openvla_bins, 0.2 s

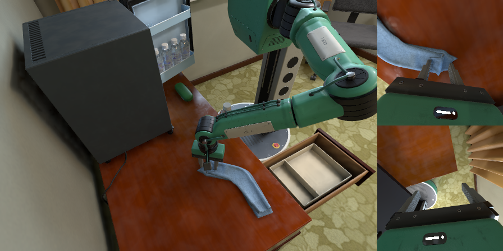R -191 -612 1246, 9 66 75, -32 -69 65, 110. L 78 153 814, 9 66 74, -96 -14 24, 45. Base. Camera 1498, -9 -66 -75

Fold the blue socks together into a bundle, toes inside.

128 128 128 128 128 128 255 129 130 129 128 128 128 69 128 128 128
